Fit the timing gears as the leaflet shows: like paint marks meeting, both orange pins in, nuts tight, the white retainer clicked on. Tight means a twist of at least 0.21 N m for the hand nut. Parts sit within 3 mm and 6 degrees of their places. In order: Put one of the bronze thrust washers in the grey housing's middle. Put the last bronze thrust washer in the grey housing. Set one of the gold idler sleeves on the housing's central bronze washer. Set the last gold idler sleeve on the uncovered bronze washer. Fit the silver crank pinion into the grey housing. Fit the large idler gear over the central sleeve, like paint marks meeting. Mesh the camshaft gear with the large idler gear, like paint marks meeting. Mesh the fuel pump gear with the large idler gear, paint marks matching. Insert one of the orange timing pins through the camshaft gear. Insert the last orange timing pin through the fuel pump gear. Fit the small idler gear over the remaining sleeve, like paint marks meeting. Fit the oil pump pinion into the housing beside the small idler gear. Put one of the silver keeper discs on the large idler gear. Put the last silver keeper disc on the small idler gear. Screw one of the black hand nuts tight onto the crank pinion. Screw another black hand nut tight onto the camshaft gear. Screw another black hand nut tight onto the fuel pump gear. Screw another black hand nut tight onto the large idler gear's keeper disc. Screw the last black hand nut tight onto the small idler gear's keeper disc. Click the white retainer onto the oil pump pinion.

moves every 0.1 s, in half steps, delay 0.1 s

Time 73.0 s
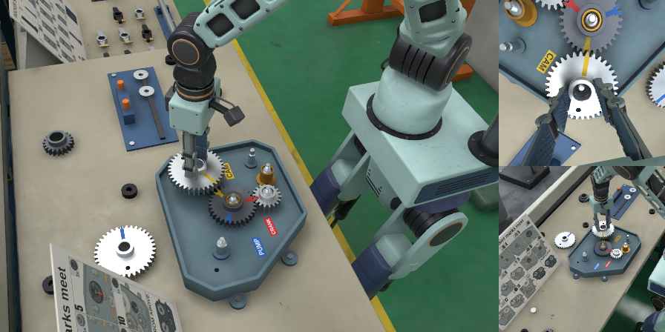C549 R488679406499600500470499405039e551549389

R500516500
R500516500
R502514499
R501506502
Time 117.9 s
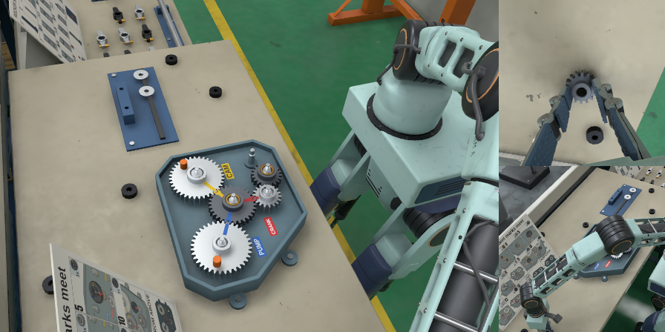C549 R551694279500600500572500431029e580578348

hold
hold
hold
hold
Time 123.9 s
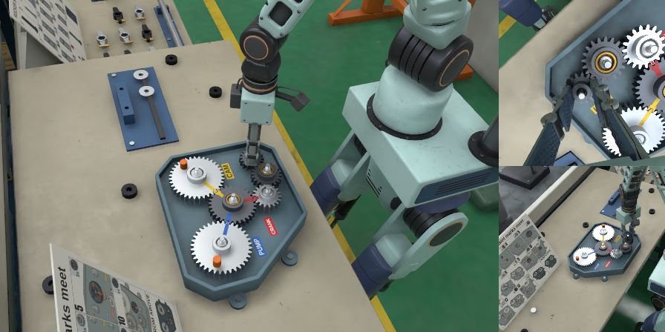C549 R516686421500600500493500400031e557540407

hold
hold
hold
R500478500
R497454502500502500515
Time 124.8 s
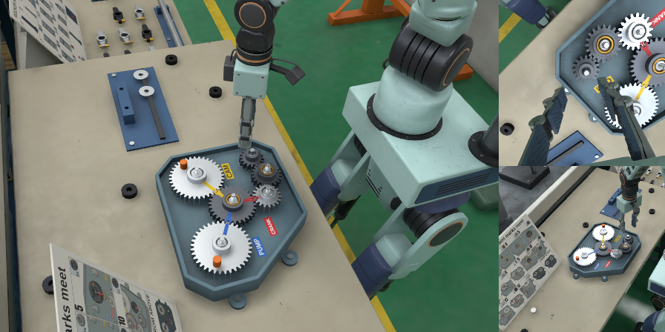C549 R511672427499600499488499401052e567536412

R426500574502518499500e423530482
R427504576500518500500e421534494
R430504577500520500500
R430504574501520502500
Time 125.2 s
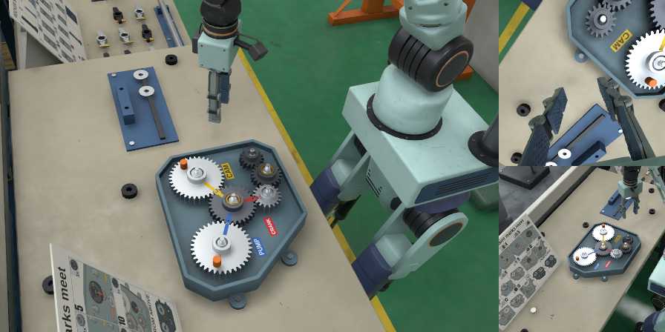C549 R496672443501600499474499403052e552542409

R428502575501518502500
R428502575501518502500
R428504575501520502500
R430504574501520502500
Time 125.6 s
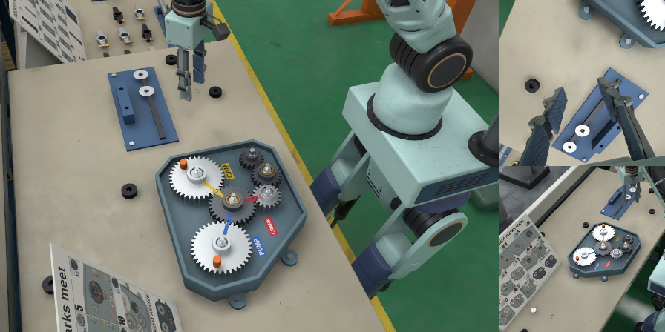C549 R480672460501600499460500408052e536551413

R428504575501520502500
R428502575501518502500e440556537
R428504575500518503500e445560540
R428504575501520502500
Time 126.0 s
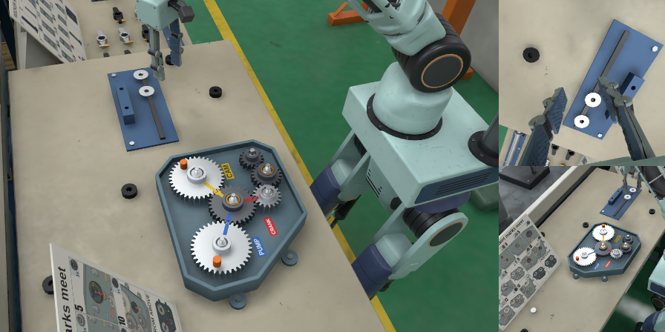C549 R465673476501600499447500415052e522563421

R430508577501520502500
R430520571502518503500
R444546559501518504500
R459566542500518503500
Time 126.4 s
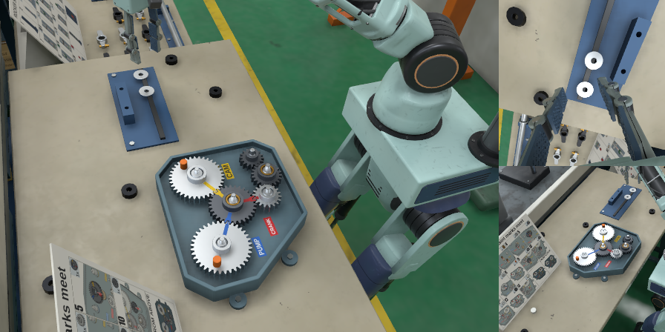C549 R450676492501600500435501424052e511578433

R478566521501514502500
R493552508502508503500
R497528500
hold
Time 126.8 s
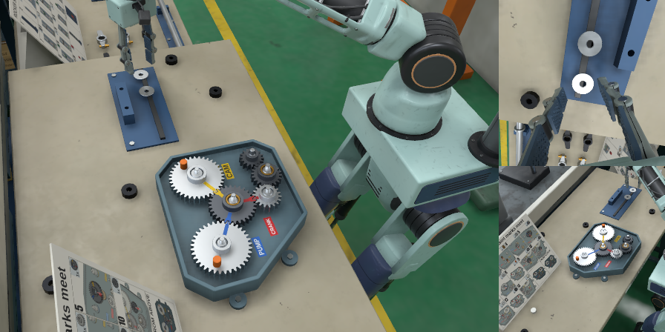C549 R446689497501600500429500430052e506590440

hold
hold
R500512500
R500526500
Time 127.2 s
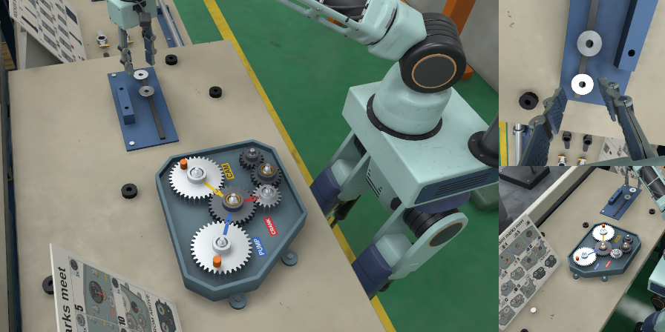C549 R446689497500600500429500430052e506590440

R500532500
R499526498
R500514500
R500506500
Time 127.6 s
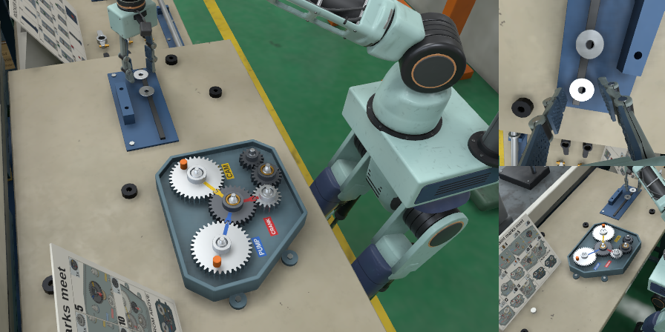C549 R445695496500600500429500430052e505593441

hold
hold
R500500500500500500472
hold
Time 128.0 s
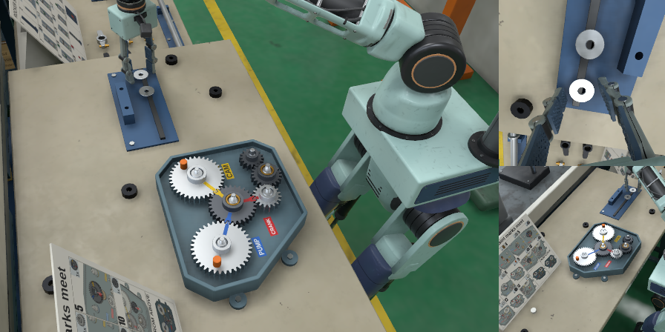C549 R445696496500600500429500430052e505594441

hold
hold
hold
hold
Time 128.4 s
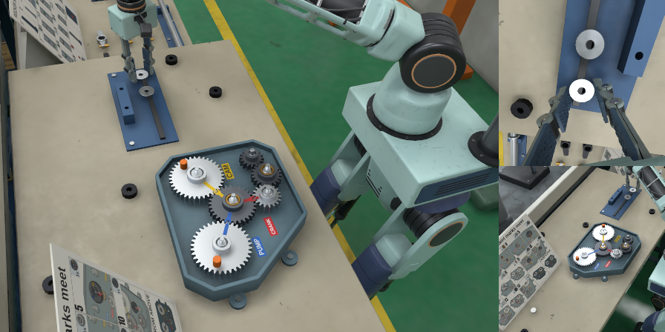C549 R445696496500600500429500430037e505594441

hold
hold
R500472500
R500444500
R502422499e508468491
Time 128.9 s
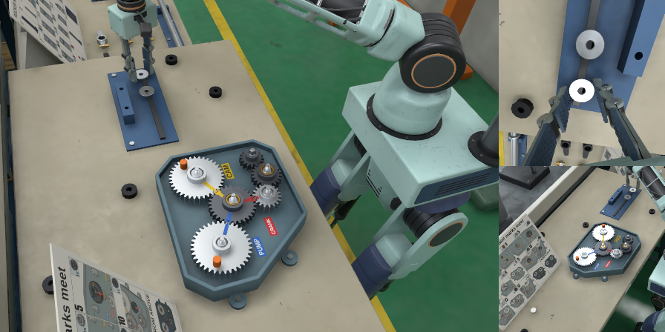C549 R445694497500600500429500430037e506592440

R500420500
R499446498
R500482500
hold
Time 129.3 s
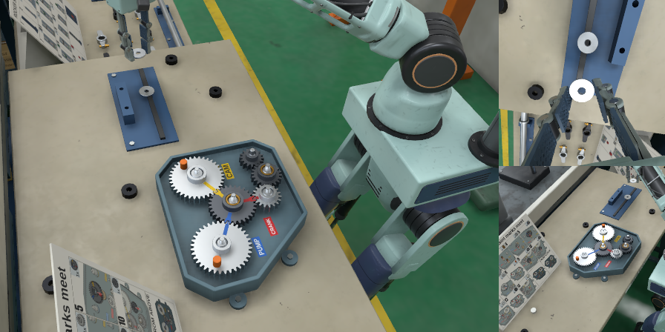C549 R446678496499600500429500430037e508586439

hold
hold
hold
R506482491
R514466475500498500500
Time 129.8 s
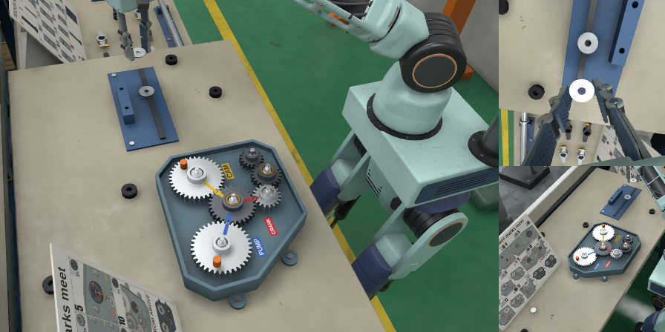C549 R446679496500600500429500430037e508586439

R531472448500492500500
R545490422500488497500
R552498409500488497500
R554498408499488498500e540444429
